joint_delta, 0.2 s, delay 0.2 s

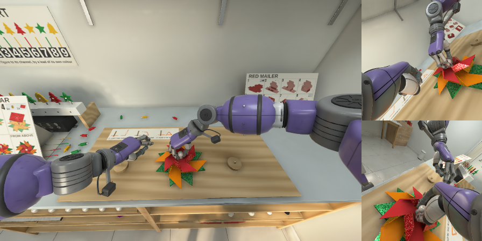R joints 113 30 -108 91 118 -44 -55, 469 2 63, 0 0 -100, -16 99 0, 10, tips 15 32 125, 24 57 125, 6 58 124, -10 43 56. L joints 92 74 -97 136 7 -40 73, 442 154 99, 30 -16 -94, -84 43 -34, 13, tips 27 -78 96, 23 -106 124, 7 -106 126, -10 -40 66. Torso joints 423. Base. Head 0 41. Camera 173 0 513, 76 0 -65, 0 -100 0

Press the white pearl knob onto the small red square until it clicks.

R501500499502499500502509t500495500i500507500m500506501r500499502 L501504500500502503498499t500500500i500500500m500500500r500500500 B500500500
